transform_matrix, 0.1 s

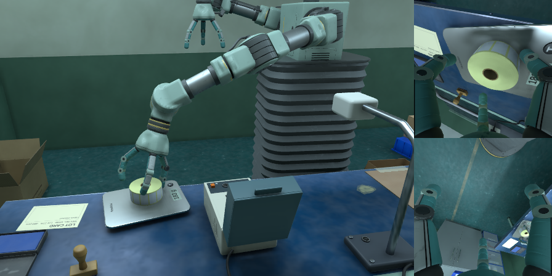R 453 9 383, 0 0 -100, 0 100 0, 142, tips 0 -82 147, 71 41 147, -71 41 147. L 662 549 64, 32 29 -90, -67 -60 -43, 110, tips 0 74 146, 50 -29 147, -50 -29 147. Camera 529 1293 497, -6 -92 -38, -100 7 -1
right matrix: -1.000 0.000 -0.004 0.453 0.000 1.000 -0.001 0.009 0.004 -0.001 -1.000 0.383; gripper: 0.142; thumb: 0.000 -0.082 0.147; index: 0.071 0.041 0.147; middle: -0.071 0.041 0.147
left matrix: 0.666 -0.673 0.321 0.662 -0.746 -0.602 0.285 0.549 0.001 -0.430 -0.903 0.064; gripper: 0.110; thumb: 0.000 0.074 0.146; index: 0.050 -0.029 0.147; middle: -0.050 -0.029 0.147

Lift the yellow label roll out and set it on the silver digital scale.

right matrix: -1.000 0.000 -0.002 0.452 0.000 1.000 0.000 0.009 0.002 0.000 -1.000 0.383
left matrix: 0.667 -0.675 0.315 0.657 -0.745 -0.605 0.281 0.545 0.001 -0.422 -0.907 0.076; gripper: 0.105; thumb: 0.000 0.065 0.147; middle: -0.050 -0.028 0.147
